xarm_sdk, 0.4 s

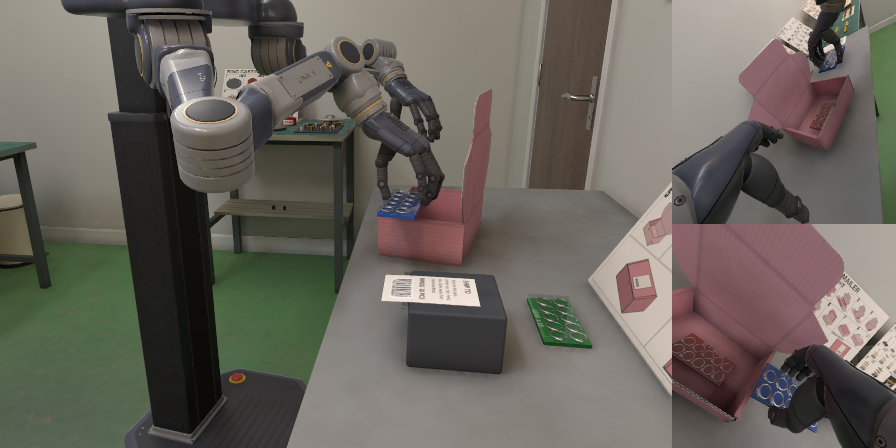R 449 -134 928, 0 0 -100, 100 -5 0, 53, tips 14 15 124, 21 83 125, 4 84 125, -12 84 121, -28 82 109. L 397 221 965, 13 -12 -98, -74 65 -17, 96, tips 15 12 123, 21 -106 124, 4 -106 125, -13 -107 122, -27 -101 104. Base. Camera 587 -973 1158, -28 91 -32, 96 29 -1
right.set_servo_cartesian([449.3, -133.8, 928.2, 179.9, -0.1, 87.0])
right.set_gripper_position(471)
right.move_thumb(14.2, 15.3, 124.2)
right.move_index(20.9, 82.9, 125.1)
right.move_middle(3.7, 83.9, 125.1)
right.move_ring(-12.2, 84.2, 121.3)
right.move_little(-27.7, 82.3, 109.1)
left.set_servo_cartesian([397.2, 220.6, 964.7, -170.0, -0.2, -131.0])
left.set_gripper_position(850)
left.move_thumb(14.7, 12.1, 123.0)
left.move_index(20.6, -105.7, 124.2)
left.move_middle(4.1, -106.3, 125.3)
left.move_ring(-12.5, -106.8, 121.6)
left.move_little(-27.1, -101.0, 104.0)
base.move(0.0, 0.0, 0.0)

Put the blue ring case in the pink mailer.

right.set_servo_cartesian([459.7, -29.4, 922.1, 179.9, -0.1, 85.0])
right.set_gripper_position(341)
right.move_thumb(13.5, 34.6, 121.1)
right.move_index(20.8, 73.7, 124.7)
right.move_middle(3.9, 78.8, 124.3)
right.move_ring(-12.5, 80.3, 121.7)
right.move_little(-27.6, 82.2, 109.1)
left.set_servo_cartesian([397.0, 221.1, 964.7, -170.0, -0.2, -131.0])
left.move_thumb(14.8, 12.1, 123.1)
left.move_index(20.6, -105.7, 124.4)
left.move_middle(4.0, -105.8, 125.1)
left.move_ring(-12.7, -106.3, 121.9)
left.move_little(-27.7, -104.1, 102.7)
base.move(0.0, -0.1, 0.0)
